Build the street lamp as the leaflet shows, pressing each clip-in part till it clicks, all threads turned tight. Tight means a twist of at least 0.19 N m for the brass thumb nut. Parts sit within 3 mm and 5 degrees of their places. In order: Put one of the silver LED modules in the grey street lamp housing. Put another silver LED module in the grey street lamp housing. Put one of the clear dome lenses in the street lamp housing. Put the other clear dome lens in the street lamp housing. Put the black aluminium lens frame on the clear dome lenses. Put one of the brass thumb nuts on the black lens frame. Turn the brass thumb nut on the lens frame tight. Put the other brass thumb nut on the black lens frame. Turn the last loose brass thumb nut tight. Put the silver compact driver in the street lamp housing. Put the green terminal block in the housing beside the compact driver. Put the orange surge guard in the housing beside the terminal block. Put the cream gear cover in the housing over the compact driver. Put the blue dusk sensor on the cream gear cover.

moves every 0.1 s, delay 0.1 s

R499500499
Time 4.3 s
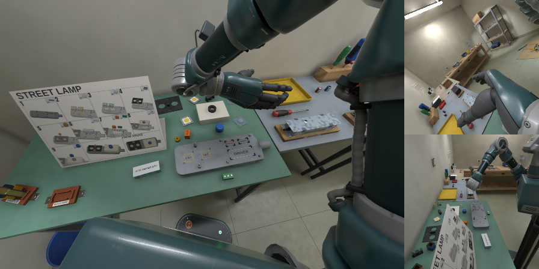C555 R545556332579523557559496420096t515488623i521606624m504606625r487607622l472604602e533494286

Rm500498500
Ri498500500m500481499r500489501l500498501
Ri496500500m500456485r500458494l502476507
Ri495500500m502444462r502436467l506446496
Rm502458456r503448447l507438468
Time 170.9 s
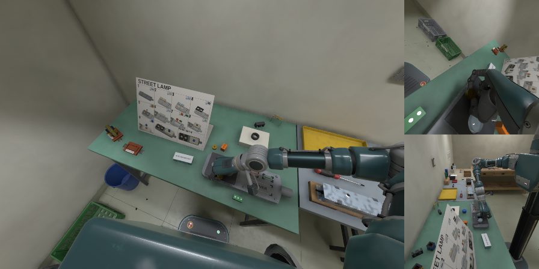C555 R519654298498600502400498509005t508533607i529561608m506545570r490541562l478540556e610564273

Rt510508495i493491495
Rt510508494
Rt509509494i496489494
Rt508509495i498489495
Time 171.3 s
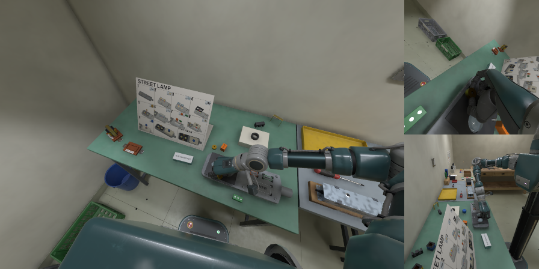C555 R519654298498600502400498509008t513532607i521565609m506545570r490541563l479540557e610564273

Rt505509495i500490495
Rt504504497i500496497
Rt504498499i500503499
Rt504496500i499505500
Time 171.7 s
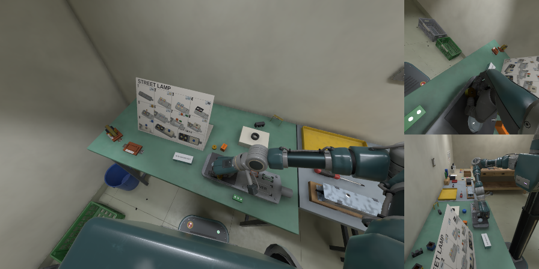C555 R519654298498600502400498509010t516530606i518564608m506545570r490541563l479540557e610564272

hold
Rt500498500
Rt499499500i501501500
Rt498500500
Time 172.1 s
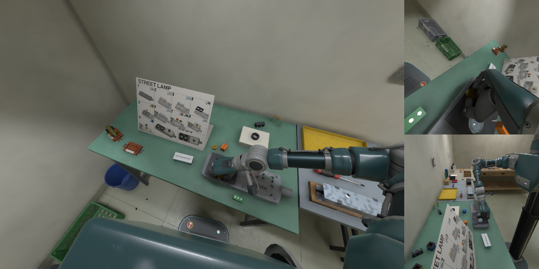C555 R519654297498600502400498509016t519526606i517569608m506545570r490541563l479540557e610564273

Rt500499500i499500500
Rt499498500i499501500m500499503r500500502l500499501
Rt499498500m500499504l500499503
Ri500500499r500500502
R499500498499500500500t499500500i500499500r500500502
R500501497498500500500t499502500i500498500
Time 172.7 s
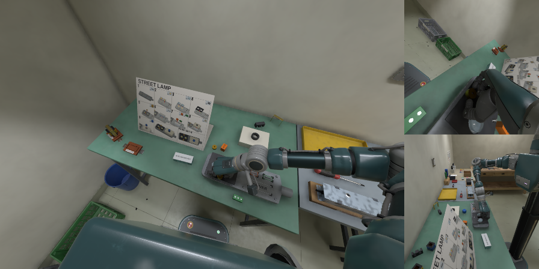C555 R519654297498600502400498509018t518524606i517570608m506544574r490541565l479539559e610564273

Rt500505500i500495500
Ri501495500
Ri501495500
Rt500502500i500501500
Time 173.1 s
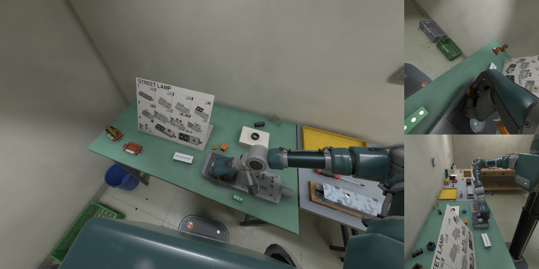C555 R520654297498600500400498509013t517528606i517566608m506544574r490541566l479539560e610564273

Rt500498500i500499500
Rt500503498i501494497m500500499r500500499l500500499
Rt501509496i502487494m500500497r500500497l500500497
Rt501514493i503484491l501500497
Rt501513494i503485492m500500497r500500497
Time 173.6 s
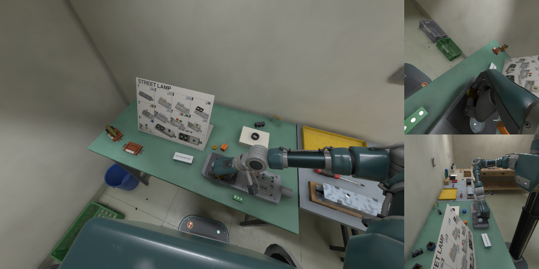C555 R520654297498600500400498509010t517529606i518565608m506544573r490541565l479539559e610564273

Rt501515494i503483492m500500497r500500497l501501498
Rt502515494m500500497l500500498
Rm500500497r500500497l500500498
R499500499t502515493m500500497r500500497l500500498
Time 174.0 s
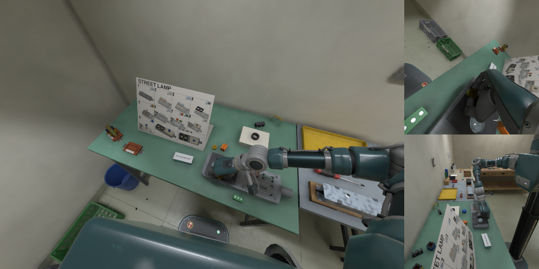C555 R520654297498600500400498509010t517530606i517564608m507544569r490541562l479540556e610564273

R499500499500502500500
R499500499500505500500m500500497r500501497l500501498
R499500499500507500500
R500500498500508500500
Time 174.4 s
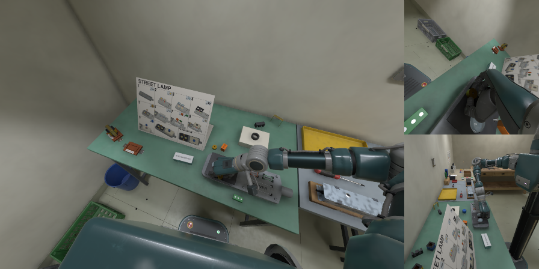C555 R520654297499600500401499512010t517530606i517564608m507544566r491541559l479540553e610564272

R500500498499509501500m500501498r499501498l500501498
R500500498499509501500
R500500498500509500500
R500501499500509500500
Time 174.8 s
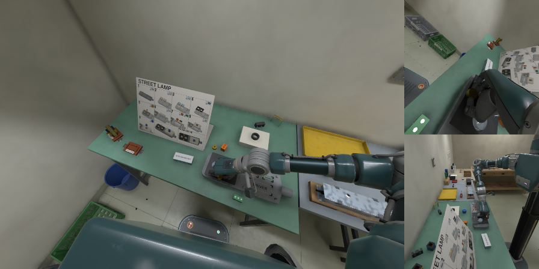C555 R520654297498600500403498523010t517530606i517564608m507545563r490542556l478541551e612567268

R500501499500509500500
R500501498500509500500
R500501498500509500500
R500501498500509500500
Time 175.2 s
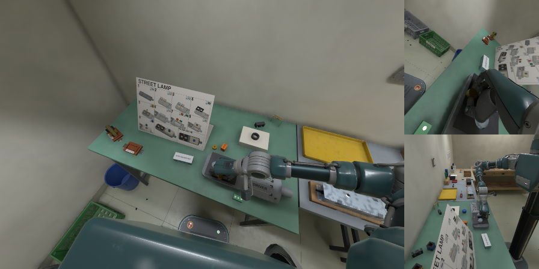C555 R520654297498600500406498535010t516530606i517564608m507545563r490542556l478542551e613572264

R500501498500509500500
R500501498500509500500
R500501498499509500500
R500501498499509500500
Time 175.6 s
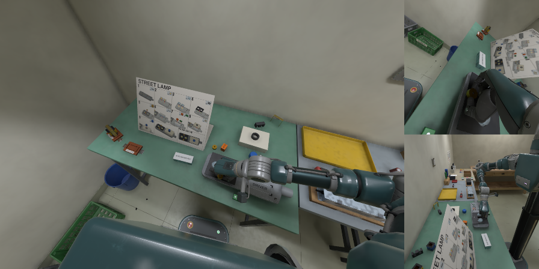C555 R520654297498600500411498546010t516530606i517564608m507545563r490542556l478542551e614576260

R500501498500509500500e501506493
R501501498500509500500
R501501498500509500500
R501501498500510500500
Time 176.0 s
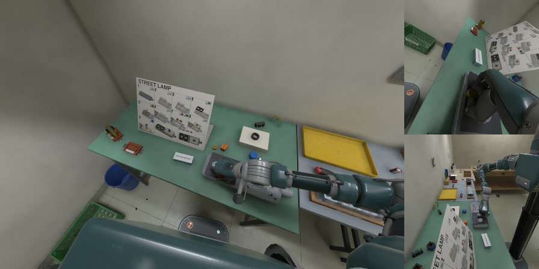C555 R520654297498600500417498556010t516530606i518565608m507545563r490542556l478542551e615579258

R501501498500508499500
hold
hold
R499500499500500500500
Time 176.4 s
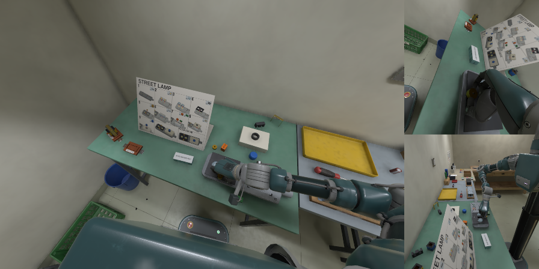C555 R520654297498600500423498564010t516530606i518565609m507545563r490542556l478542551e614582256

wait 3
R499500499
hold
Rt505515493r500501500
hold
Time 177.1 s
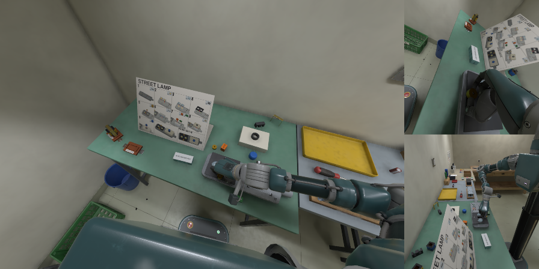C555 R520654297498600500423498564010t516530606i518564609m507545563r490542556l478542551e614582256

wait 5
Rt503509496i502490495
Rt500502499i500498499
Rt500499500i500501500
Rt499498500i499502500
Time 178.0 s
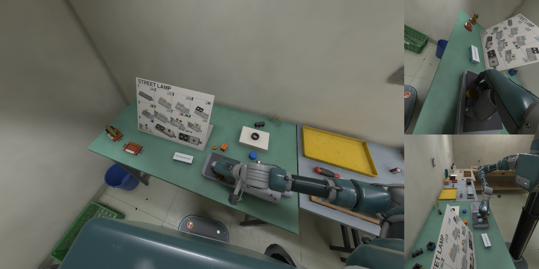C555 R520654297498600500423499564011t516530606i518565609m507545563r490543556l478542551e614582256

Rt500497500i500502500
Rt500497500i500502500
Rt500493500i499507499m500499503r500499502l500499502
Rt500495500i499506499m500499506r500499504l500499503
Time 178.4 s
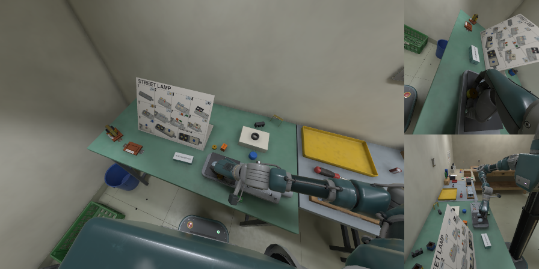C555 R520654297498600500423498564015t516526606i518568609m507545563r490543556l478542551e614582256

Ri499504499r500497505l501497504
Rt501499500m500500506r500499506l501499505
Ri500499500m500500506r500500504
Rr500500504l500500503
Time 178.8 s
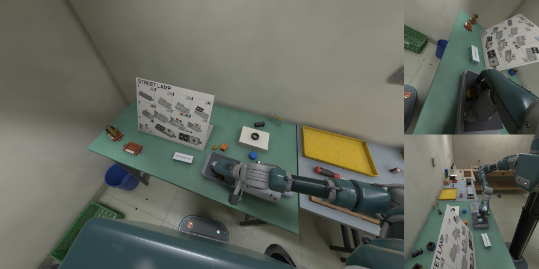C555 R520654297498600500423498564022t516522606i517573608m507544570r490540562l479539556e614582256

Rr500500502
Rr500500502l500500502
hold
Rr500500501
R499500499500495500500
R500500499500489500500
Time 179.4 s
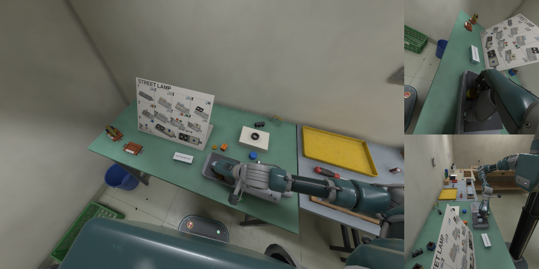C555 R519654297498600500423498564022t517522606i517572608m507544574r490541566l478539559e614582256

R500500499500484500500
R500500499500483500500
R499500500500482500500
R498500500500482500500
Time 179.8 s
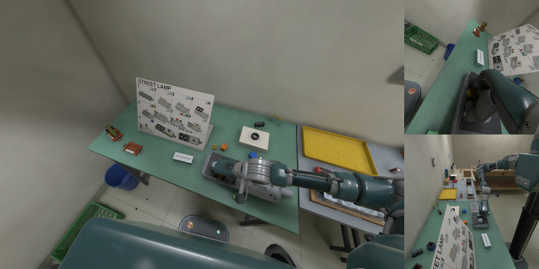C555 R520654297498600500412498548022t517522606i517572608m507544574r490541566l478539559e614576260

R498500500500483499500
R499500499500483499500
R499500499500483500500
R499500500501483500500e494485515
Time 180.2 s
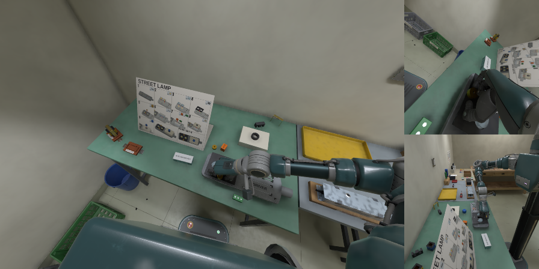C555 R520654297499600500403499526022t517522606i517572608m507544574r490541566l478539559e612568268

R499500499500488500500
hold
R498499498500499500500
R498499499
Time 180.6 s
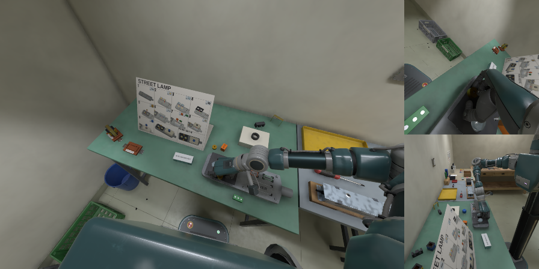C555 R520654296498600499400498510022t517522606i517572608m507544574r490541566l478539559e610564272

hold
hold
R497499500
R496499500t500503500i500497500
Rt500505500i500495500
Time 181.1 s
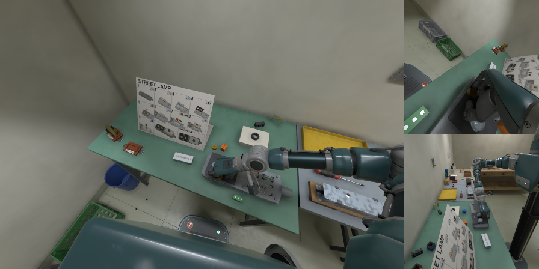C555 R520654297498600500400498510022t517522606i517572608m507544574r490541566l478539559e610564272

hold
Ri501495500
Rt501502500i501495500
Ri501495500
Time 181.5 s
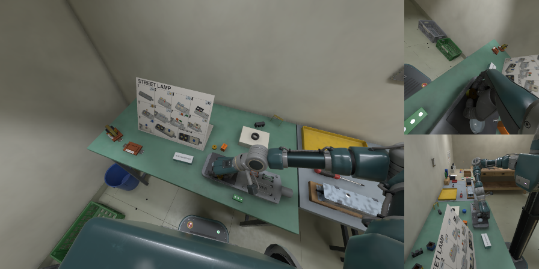C555 R519654297498600500400498510014t517526606i517567608m507544574r490541566l478539559e610564273

Rt501502500i499500500
Rt500503500i500501500
Rt500504498i501494497m500500499r500500499l501500499
Rt500510496i502487494m500500497r500500497l501500497
Rt501510496
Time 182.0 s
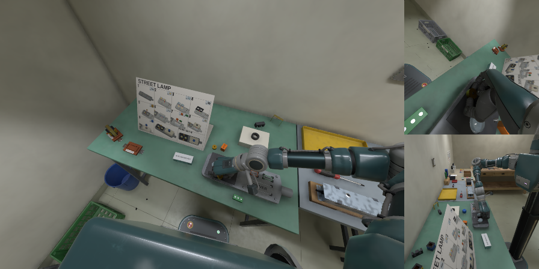C555 R519654297498600500400498510011t517529606i518565608m507544574r490541566l478539559e610564272

R499499499t501507497i502489495m500500497r500500497
Rt501506497i502491496m500500497r500500497l501500498
Rt501507497i502489495m500500497l501500498
Rt500509496i502488494m500500497r500500497l500500498
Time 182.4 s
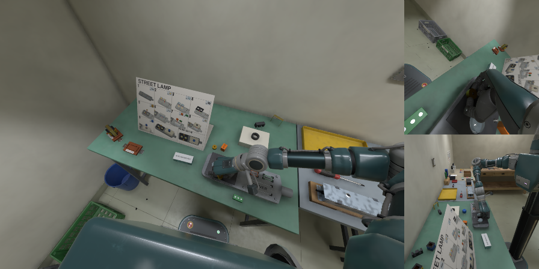C555 R519654297498600500400498510011t518529606i518564608m507544570r490540562l479539556e610564272

Rt500511495i502486493m500500497l500500498
R499500498500501499500t501513494i503484492m500500497r500501497l500500498
R499500499500505499500t501514493i503484491m500500497l500501498
R499500498500508500500m500500497r500501498l500501498
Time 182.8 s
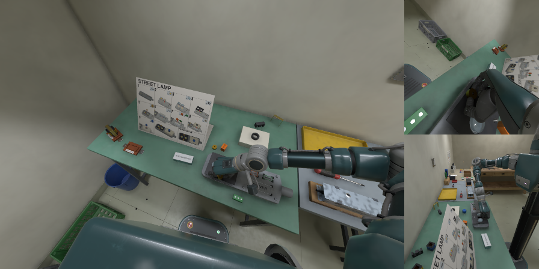C555 R519654297498600500401498510010t517529606i517564608m507544566r490540559l479540553e610564272

R499500498500509500500m500501498
R499500499500509500500r499501498l500501499
R499500499500509500500
R499500499500509500500
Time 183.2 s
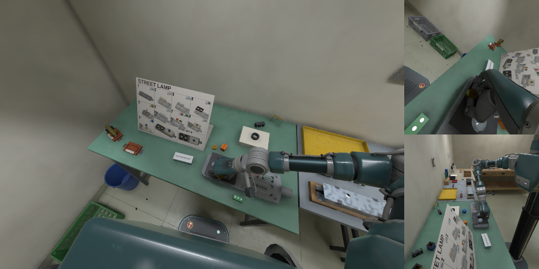C555 R519654297499600500402499521011t516529606i517564608m507545563r490542557l478541552e611567269

R500500499500509500500
R500500499500508500500
R500500499500506500500
R500500499500504500500
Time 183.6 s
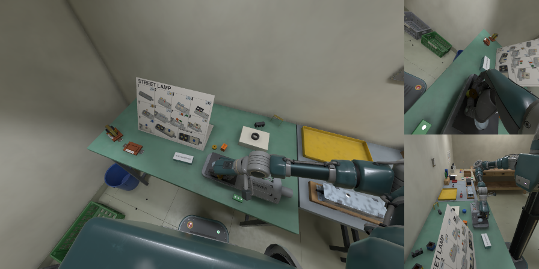C555 R519654297498600500405498532011t516529606i517565608m507545563r490542556l478541551e613571265

R499500499500503500500
R500500499500503499500
R500500499500504499500
R500500499500504500500
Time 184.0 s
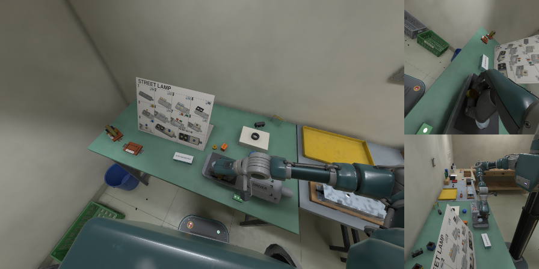C555 R519654297498600500407498536011t515529606i517565608m507545563r490542556l478541551e613572264

R500500499500504500500
R500500499500503500500
R500500499500503500500
R500500499500503500500t505514493r500501500
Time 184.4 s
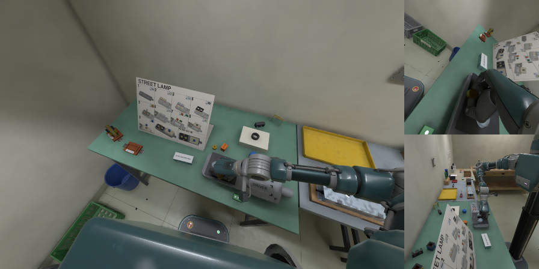C555 R520654297498600500408498540011t515529606i517565608m507545563r490542556l478541551e614574262

R500500499500504499500
R500500499500505499500
R500500499500507500500
R500500499500509500500
